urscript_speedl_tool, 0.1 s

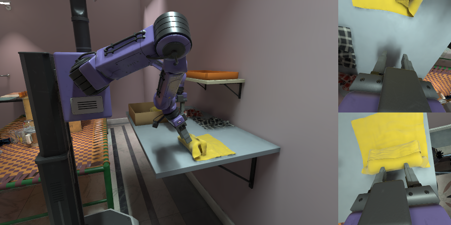R 74 331 778, 46 88 13, 31 -3 -95, 51. L 47 279 1001, 0 100 0, -95 0 -33, 43. Base. Camera 1191, 0 26 97, 100 1 0

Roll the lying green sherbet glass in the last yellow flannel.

speedl(in_tool([0.056, -0.003, 0.008, 0.00, 0.00, 0.00]), a=5) # right
rq_move(115) # right
speedl(in_tool([0.000, 0.000, 0.000, 0.00, 0.00, 0.00]), a=5) # left
rq_move(139) # left
set_base([0.000, 0.000, 0.00])
